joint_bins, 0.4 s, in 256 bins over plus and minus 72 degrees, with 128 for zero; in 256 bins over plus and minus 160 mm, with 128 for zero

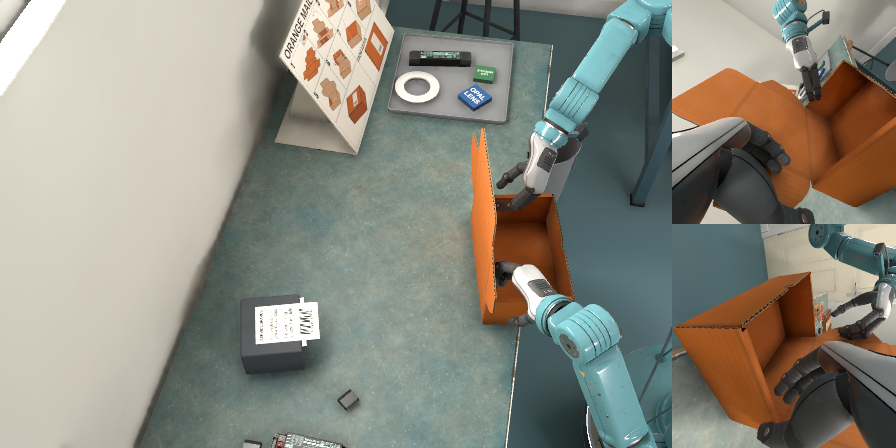R joints 107 51 -103 118 71 -31 -36, 541 -106 893, 64 5 -77, -14 99 -5, 34, tips 16 22 124, 21 70 125, 5 71 125. L joints 40 30 -7 129 60 -85 -22, 508 162 940, 38 -15 -91, -45 84 -32, 53, tips 15 -12 124, 21 -81 125, 4 -81 125. Torso joints 205. Base. Camera 577 889 2114, 18 -57 -80, -97 -23 -5

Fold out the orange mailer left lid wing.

131 113 131 129 127 124 140 129 128 124 128 128 133 128 128 132 128 118 124 149 119 142 132 146 141 128 128 128 128 128 128 128 128 128 128 128 128 128
